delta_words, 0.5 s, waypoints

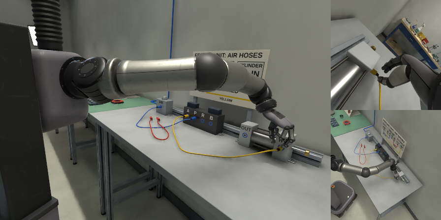R 397 239 548, 7 100 5, 58 0 -82, 19, tips 10 25 104, 16 57 105, 4 55 105, -8 35 49. Base. Camera 319, 1 26 97, 100 -5 0

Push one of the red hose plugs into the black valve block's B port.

R left 111 up 39 away 73 tipnear 1 ccw 11 tipleft 1 open 3t502497500i503500500m501501500r500499507 B500500500
